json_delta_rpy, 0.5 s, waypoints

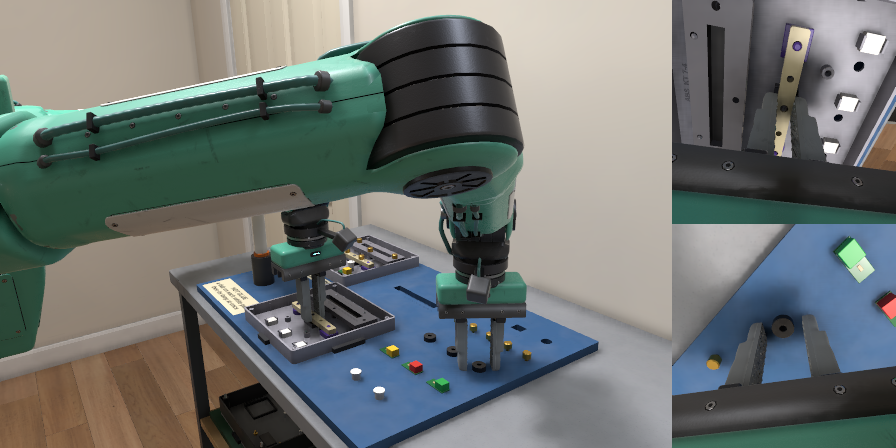R 645 -262 27, 0 0 -100, -83 55 0, 33. L 514 -16 39, 0 0 -100, -100 -4 0, 13. Base. Camera 156 -785 438, 45 85 -28, 87 -48 -5

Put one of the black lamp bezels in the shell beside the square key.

{"right": {"position": {"x": 0.0, "y": 0.4, "z": -0.2}, "grip": 0.00}, "left": {"position": {"x": 0.0, "y": 0.0, "z": 0.1}, "grip": 0.00}, "base": {"forward": -0.1, "left": 0.0, "turn_left": 0.0}}
